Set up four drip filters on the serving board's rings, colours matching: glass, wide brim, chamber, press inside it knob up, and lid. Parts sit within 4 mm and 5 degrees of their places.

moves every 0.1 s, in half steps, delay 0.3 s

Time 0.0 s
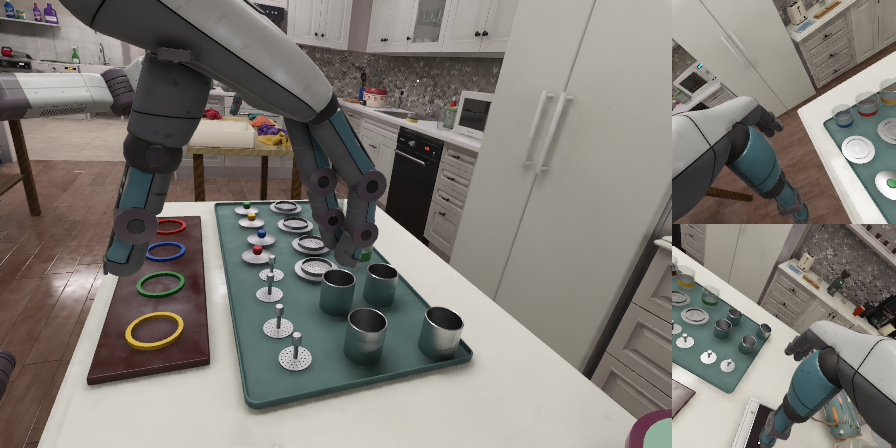C523 R490526306500600501592500540119t521486652i530630654m506630655e381510230 L455528498500600500408500461119t522514652i530370654m506370654e344531538

hold
R500496500 L500494500
R498484499e498484499 L498484499e512510490
R498470499e494466499 L498468499e519508485
R498456499e493450501 L498456499e521498482
R498450499e492442503 L497450501e521488482
R500444500501500498500e492440503 L500446500501500498500e518480482
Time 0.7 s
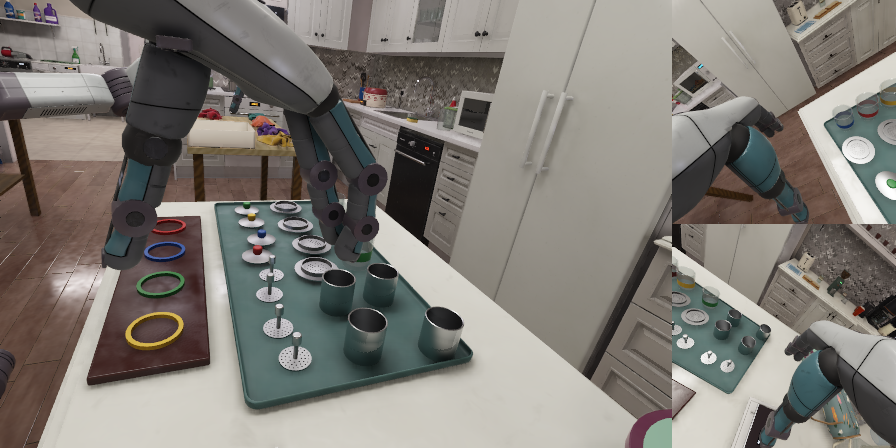C523 R490524306500600501592500540119t521486652i530630654m506630655e381509230 L455525498501600500408500461119t522514652i530370654m506370654e345531538

R500456500e493448501 L501458498e512478486
R500462500e496454500 L501460498e508476488
R500460500e496452500 L501460498e509474487
R500456500e495448502 L500456500e509470487
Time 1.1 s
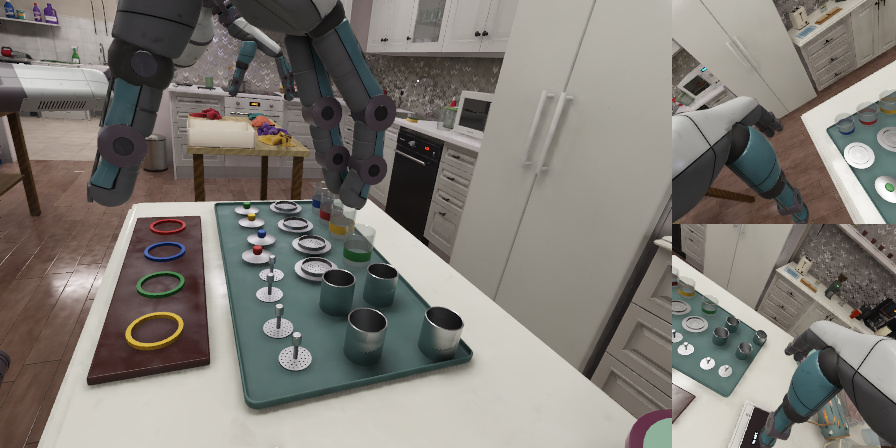C523 R489514306500600501592499540119t521486652i530630654m506630655e379497231 L455515498501600500408501461119t522514652i530370654m506370654e349529534

R500458500e495450502 L499460502e506470489
R500460500e497452501 L499460502e508472488
R500458500e496450500 L500458500e509470487
R500454500e495446502 L501454498e509468487
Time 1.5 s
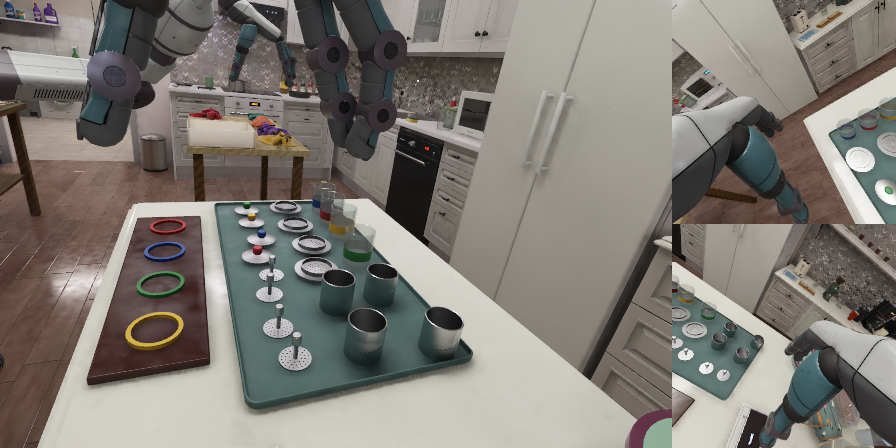C523 R489505306500600501592499540119t521486652i530630654m506630655e378487231 L455506498501600500408501461119t522514652i530370654m506370654e351524532

R500460500e496450503 L501458498e506470488
R500460500e497452501 L501462498e507472486
R502462501e497450501 L502462501e508474484
R502466501e497450501 L502468501e507478483
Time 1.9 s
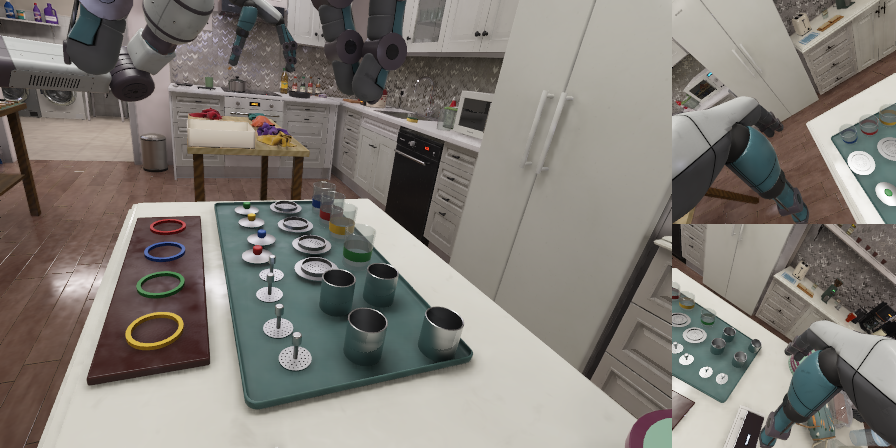C523 R489496306500600501592499540119t521486652i530630654m506630655e377476231 L455497498501600500408501461119t522514652i530370654m506370654e352518529

R502482501e498462499 L502484501501500503500e506490485
R502496501499500502500e500482500 L502498501e509504487
Le506512492
L502502501500500500500
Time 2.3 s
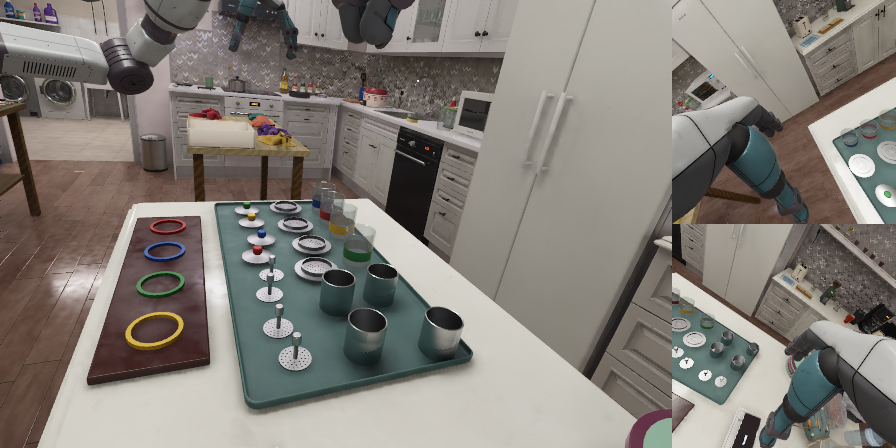C523 R490489306500600501592499540119t521486652i530630654m506630655e376466231 L455490498501600500408501461119t522514652i530370654m506370654e354513526

hold
hold
R491520495501498498500t500501501i500499501m500498500
R485546494501494498500t500505501i500495501m500495500
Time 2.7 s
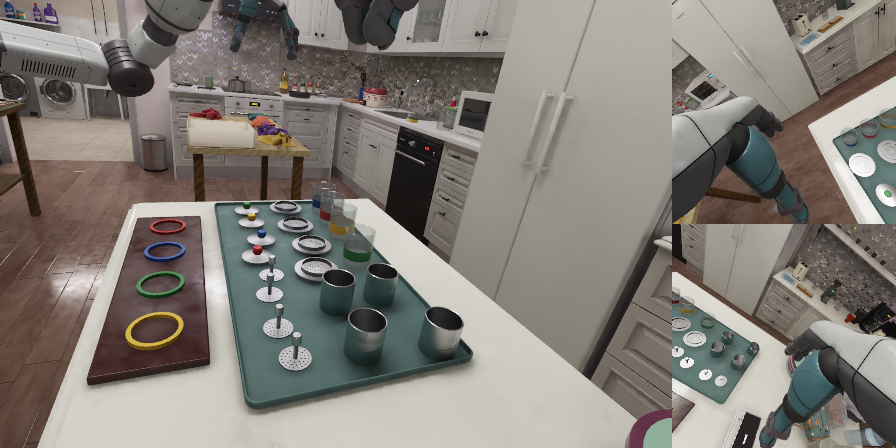C523 R490489307499600500592500540119t521486652i530630654m506630655e376463232 L455491498500600500408500461119t522514652i530370654m506370654e355514524

R479574493500492500500t500508501i500492501m500492500
R474584493500494500500t500511501i500491500m500490500
R471588499499494502500t500512501i500495499m500489500
R471582508500494500500i500497498m500489500e521668502
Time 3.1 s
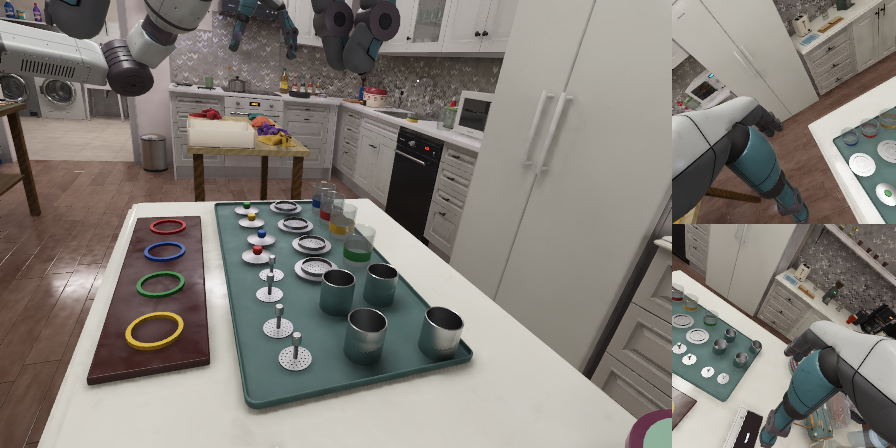C523 R488495306500600501591499542117t521489652i530624655m506627654e376469229 L455490498500600500408500461119t522514652i530370654m506370654e355514524

R470580509500494500500i500496499m500489500e516658513
R468590515499494502500t500501498i500493499m500495500e503640515
R466600527499494502500t500504499i500490500m500495500e497620519
R470594545497492501500t500508500i500496500m500496500e495594518
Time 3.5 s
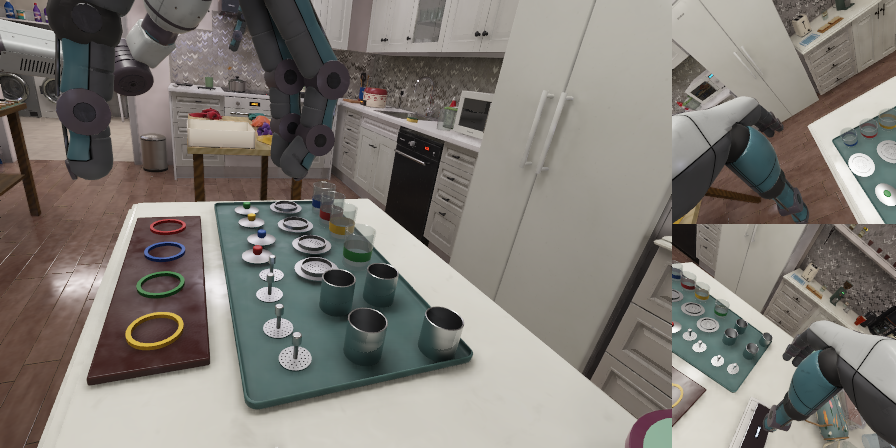C523 R482512306501600501589499546092t522503655i530616655m506614654e379500227 L455490498501600500408500461119t522514652i530370654m506370654e355513524

R476588560497492501500t500504500i500496500
R487576577499492502500t500504500
R499560589500494500500t500501500e525484508
R509542583501494498500t500507500i500494500m500497500e540496523
